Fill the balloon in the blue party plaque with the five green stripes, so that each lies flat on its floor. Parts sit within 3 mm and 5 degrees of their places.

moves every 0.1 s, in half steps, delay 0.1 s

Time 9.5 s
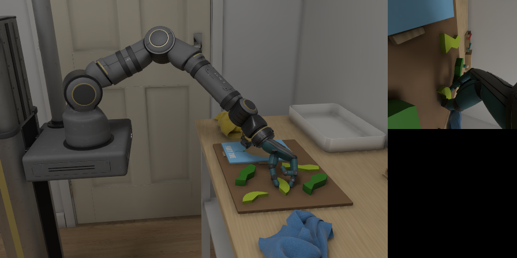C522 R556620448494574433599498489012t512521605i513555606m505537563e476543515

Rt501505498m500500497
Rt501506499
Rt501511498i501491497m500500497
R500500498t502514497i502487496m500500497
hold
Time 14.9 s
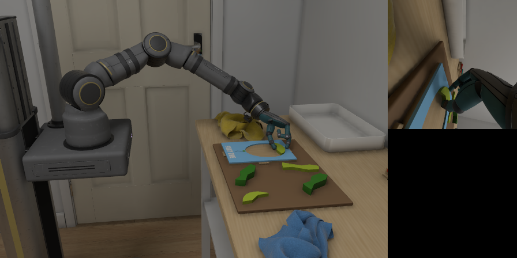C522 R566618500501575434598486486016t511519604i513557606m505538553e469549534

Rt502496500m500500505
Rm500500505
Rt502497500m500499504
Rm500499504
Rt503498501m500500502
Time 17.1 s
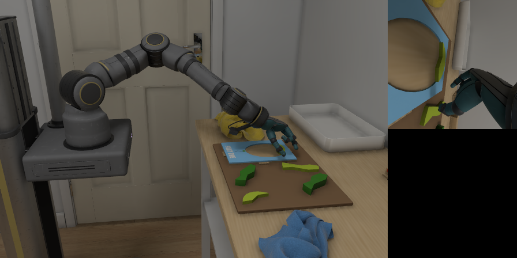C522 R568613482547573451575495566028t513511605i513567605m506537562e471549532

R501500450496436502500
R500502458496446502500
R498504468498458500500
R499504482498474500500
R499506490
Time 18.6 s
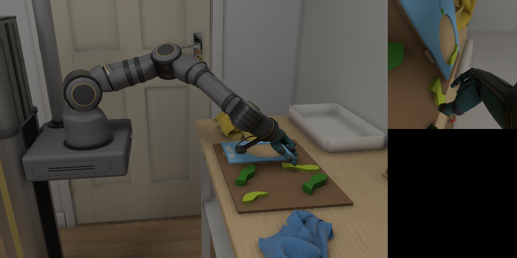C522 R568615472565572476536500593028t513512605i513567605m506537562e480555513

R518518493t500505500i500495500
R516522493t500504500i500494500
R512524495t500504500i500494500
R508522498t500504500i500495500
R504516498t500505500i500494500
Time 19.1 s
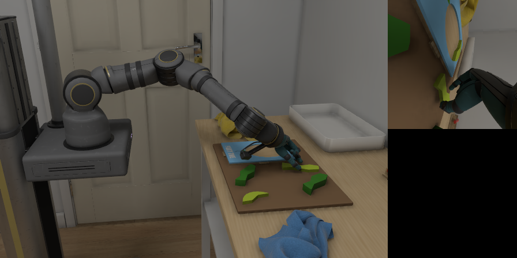C522 R572619471564573476536499593018t513517605i513559606m506537562e482558510

R500512498t500505500i500494500
Rt500505500i500494500
Rt500505500i501494500
Rt500505500i500493500
R500502500t501506500i501493500
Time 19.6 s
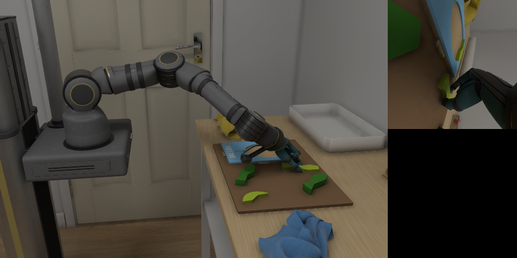C522 R572620471565572476536499593009t512523605i513552606m506537562e482560510

Rt501504499i501494498
Rt501509497i502491496m500500499
Rt502514495i503486494m500500497
hold
R500490498i502485495m500500497
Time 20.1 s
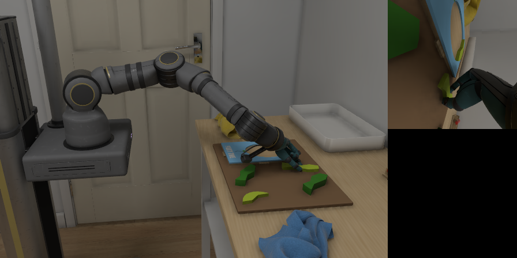C522 R572620471565572476536499593006t513525604i513551606m506537560e482560510

R500472498m500500497
R498458502500504500500t501511497i501487496
R493458510500512500500t501507498i502492497m500500497
R485470525500526502500t500506499i501493498
R480484539500544504500m500500498
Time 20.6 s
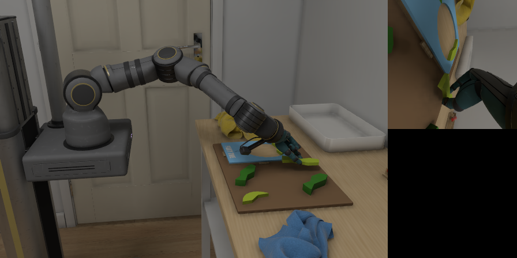C522 R571614473563573472542499591007t512524604i513550606m506537556e480555514

R473494551502560504500t501507499e450468607
R467498558502568504500t501509498i501492497e438472611
R465498560502572504500t501508498e431472602
R465498558502574504500t501510497i501491497e430470584
R469498554502568504500t501511497m500500499
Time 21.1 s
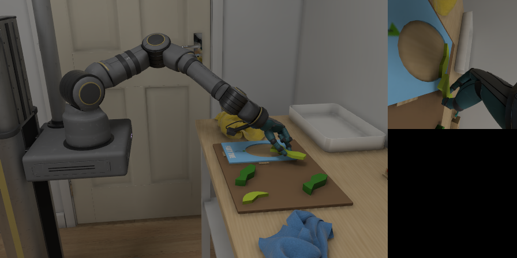C522 R564613483544575450576499565007t512524605i513550605m506537555e471549532

R474498541502554502500t501512497i502489497
R482498531502542502500t501513497i502487496m500500498
R485500527502534500500t501511497i502488496e480470501
R487498527502532500500t501507498i501492497e479512529
R485498529502536500500i501493498m500500501e472576570
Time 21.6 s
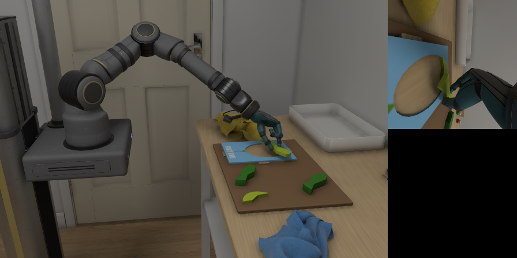C522 R559614491522577440594500533007t512524605i513550606m506537553e462541538

R484498533502542502500
R482498533502548500500m500500502
R482500531502546500500t501509498i502491497m500500501
R483508527502540498500t501507499i501492498
R489512517502528500500
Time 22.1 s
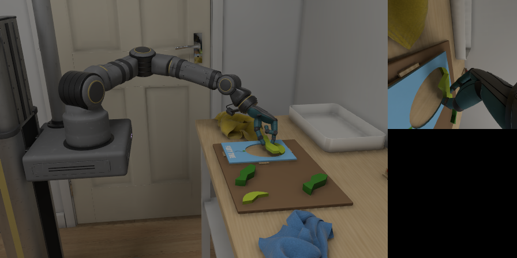C522 R555614498502578437600500504007t512524604i513550606m506537554e456562552

R492514508i501493498m500500501
R498510500
hold
hold
hold
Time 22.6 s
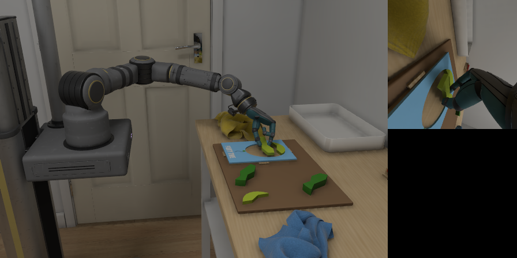C522 R553616499496578438600500495007t512524605i513550606m506537555e455569553

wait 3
R500500498500502498500
R500498498500506496500
R500500498
R502504498500504498500
R502508498
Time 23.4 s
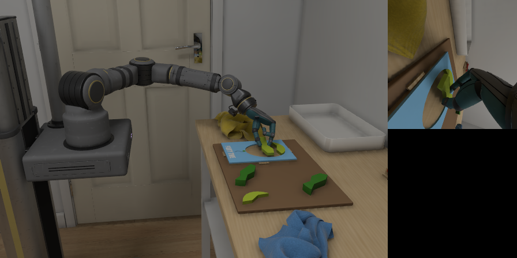C522 R553616499496578438600499492007t512524605i513550606m506537555e455571553

R500510498498502500500
R500508498
R500506496496500500500
R502504494496500500500
R500506496492500498500
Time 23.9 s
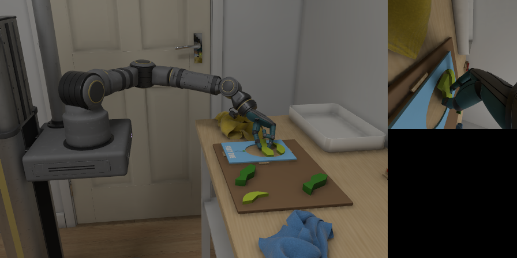C522 R553618499496577436600499492007t512524605i513550606m506537555e455573553

R500506498490500499500
R500506500488500499500
R500504500
hold
R500502500498500500500
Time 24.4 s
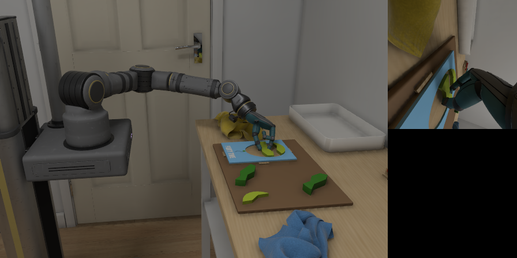C522 R553619499496573431600497492007t513524605i513550606m506537555e454577554

hold
hold
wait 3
Rt501504499i500496499
Rt501500500i500499500
Rt500499500i500501500
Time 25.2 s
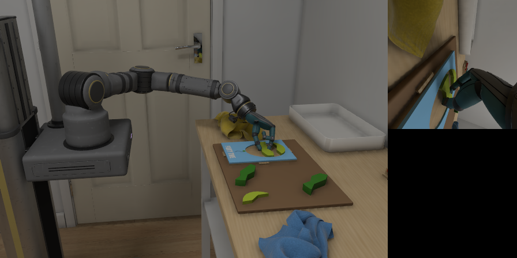C522 R553619499496572431600497492007t512524605i513550606m506537555e454578554

Rt500498500i500502500
Rt500498500
Rt500497500i500503500
Rt501492499i500509499m500500502
Rt501494499i500508499
Rt501496500
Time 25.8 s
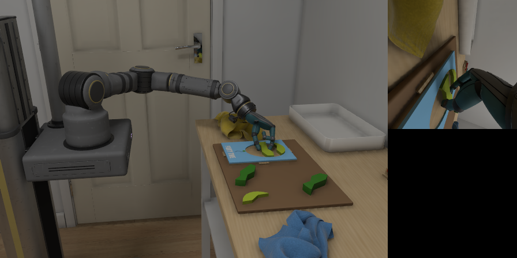C522 R553619499496572431600497492017t512518604i513557606m506537556e454578554

Ri500501500m499500505
Rt501500500
Rm500499504
Rm500500501
Rt501501500m500500501
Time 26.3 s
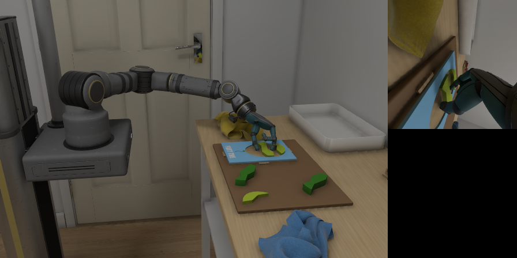C522 R553619499496572431600497492020t512516604i513560605m505537562e454578554

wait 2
R500480498t501493501i500507500
R500460498t501488500i499510500
R500440498t500491500
R500436498t500498500
R500452498i500501500
hold
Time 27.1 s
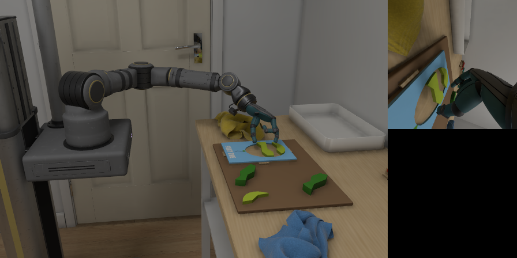C522 R553611499496572431600497492034t513507605i512569605m505537562e454574554

hold
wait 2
R502500498
R506502494500496500500
R511506487500492500500
R519510477498484500500
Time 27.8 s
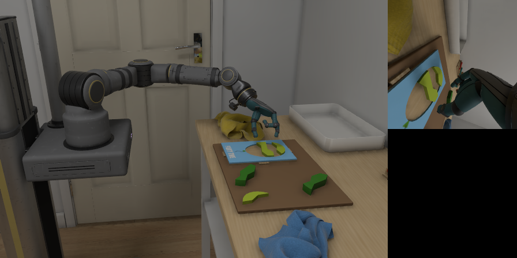C522 R553608499497572431600497492032t513509605i513569605m505537562e454572554

R528512468498480500500
R536510454494476498500e527482481
R541508442490474495500e529478476
R540504426484476491500e533478472
R533496408475480485500e538470466
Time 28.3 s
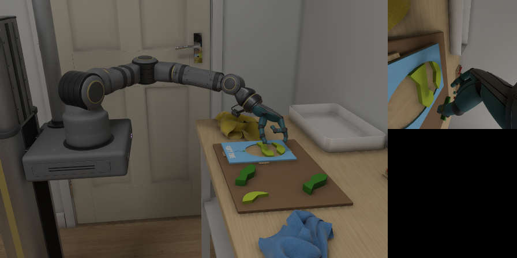C522 R560610492507570429600497507032t513509605i513569606m505537562e458568551

R522488389467490484500
R505480370459502484500e540462456
R489466360459520478500e539456450
R467452358460542472500e537448444
R430450357466566472500
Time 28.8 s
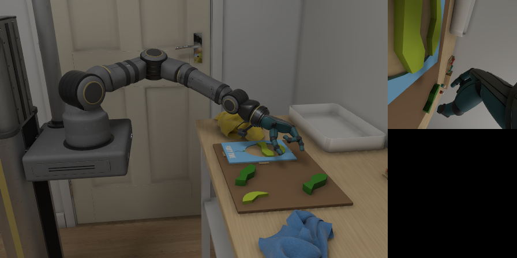C522 R564607467518550415598488514032t513509605i513569606m505537562e467561542

R403462367481580481500
R404480391507580488500e525444433
R422494420532572490500e520446431
R441506445548562490500e517452433
R456510464556552491500e511454435
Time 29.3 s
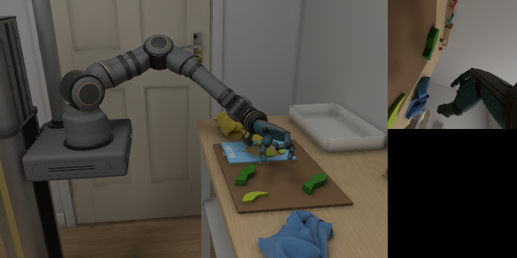C522 R547600441478543412590474465032t513509605i513569606m505537562e473549529

R467512482558542491500e507460440
R478510495554534493500e501464446
R486508503548526494500e500470454
R492504506542518494500e498474462
R496502508534512494500e497480472
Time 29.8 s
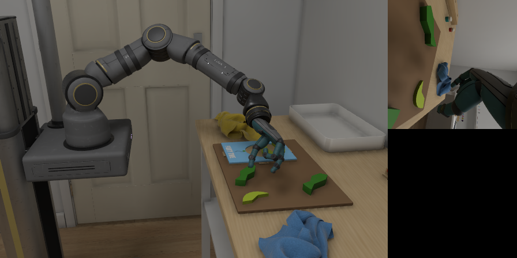C522 R539603438459573446572490432032t513509605i513569606m505537562e474541516

R498500506522506497500
R500498504
hold
R500500500502500500500
hold
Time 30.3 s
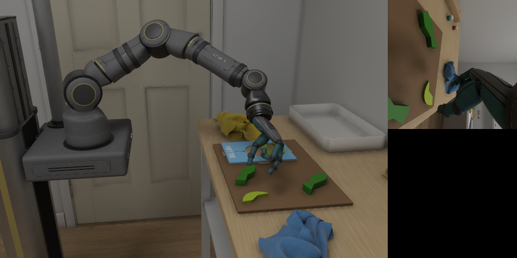C522 R538603440458582460568500427032t513509605i513569606m505537562e474538512

hold
hold
R496520494t499503500i500497500
R491540490t499504500i500496500
R487558489i500495500
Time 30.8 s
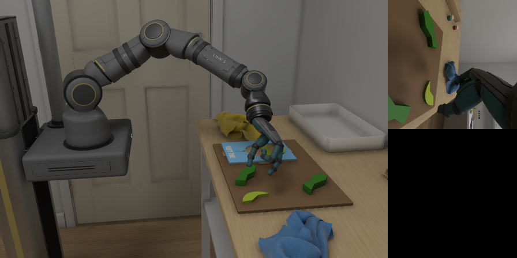C522 R538605440458582461568500427030t513510605i513568606m505537562e474538512

R487558487t500504500
R485546487t500504499i500496499
R487532487t500501500i500499500
R487524489t500501500
R489524489
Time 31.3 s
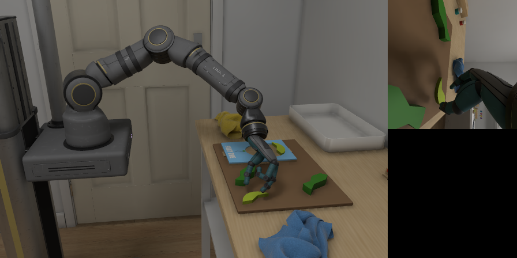C522 R535615437458582461568500427023t513514605i513563605m505537562e476542512

R494524492
R496522494
R498518498
R498514498
hold
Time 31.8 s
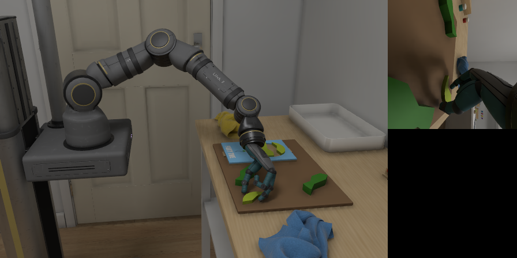C522 R534620436458582461568500427023t513515605i513564606m505537562e477544512

R500502500
hold
hold
Rt500506500i500494500
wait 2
Rt501505500i501493500
Rt501505500i501493500
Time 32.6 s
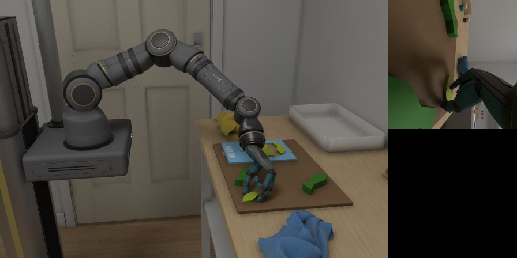C522 R534620436458582461568500427017t512519605i512561606m505537562e477545512

Rt501506500i501492500
Rt501505499i501491499
Rt500506500i501490499
Rt501504499i501492498
Rt501508498i502489497m500500498
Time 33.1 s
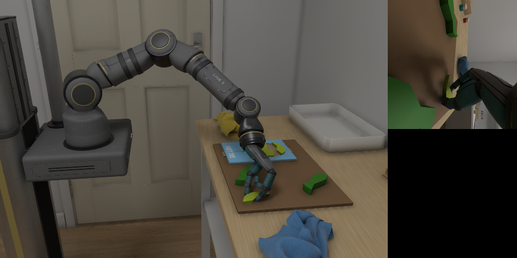C522 R534620436458582460568500427010t512524605i512556607m505537562e477545512

Rt502513496i503485495m500500497
Ri502485495
Rt501514496i502484495m500500497
hold
Rm500500497
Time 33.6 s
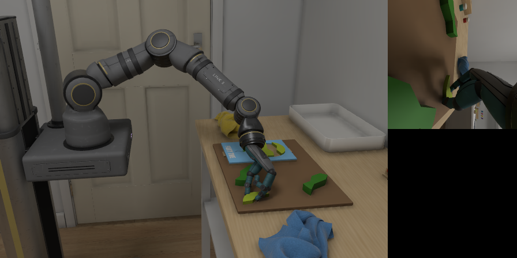C522 R534620436458582460568500427008t512525605i512555606m505537559e477545512

hold
hold
R500482500m500500498
R500462502500498500500
R501454514500492500500t501512496i502487496m500500498
R502462532502482500500t501508498i501490498m500500498
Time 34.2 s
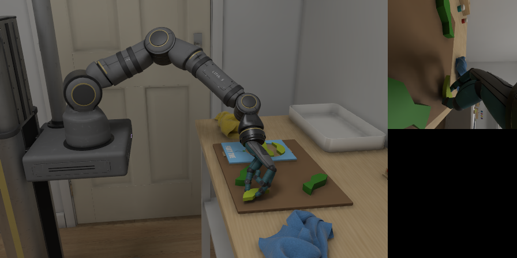C522 R534617436458582460569500427009t512524605i512554606m505537555e476543512

R507478562504466502500t501507498i501492498
R509490590504452504500m500501500
R512498612504440504500m500500501
R510500622504434504500t501508498
R511500626504432506500
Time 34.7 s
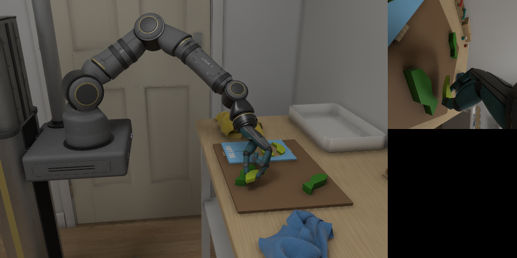C522 R536613452471582451588502452010t512524605i512555606m505537554e469534519

R511500626504430506500
R513500626504430506500
R512500624504430506500
R510498622502432508500t501509498m500500501
R510500618500434508500
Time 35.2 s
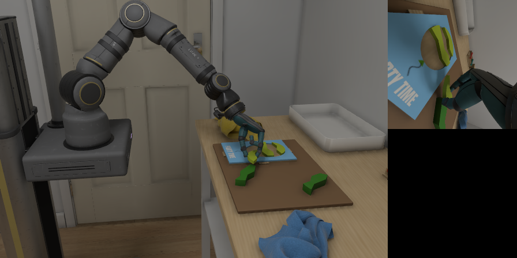C522 R539613479495583444600507502009t513524605i512555606m505537555e457525524

R509504598500446506500i501491498
R508510574502458504500
R504514544502476502500
R503516520t500508498
R500512506500496500500
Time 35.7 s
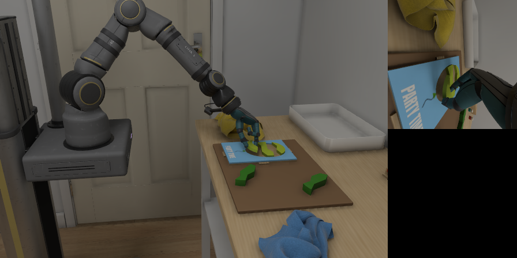C522 R542615497511583445593510535009t513524605i512555606m505537555e454521522

hold
hold
hold
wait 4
R502498500502498500500
R502502500
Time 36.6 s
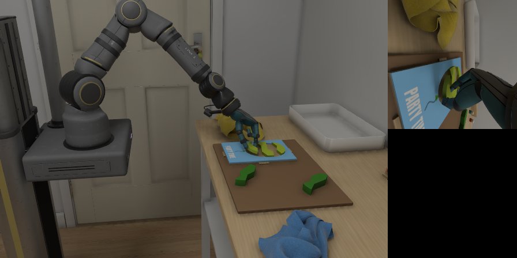C522 R542616497512583446593510536009t512524605i512555606m505537555e454522523

R502508500
R500512500
R500512498
R496508498
R494504498
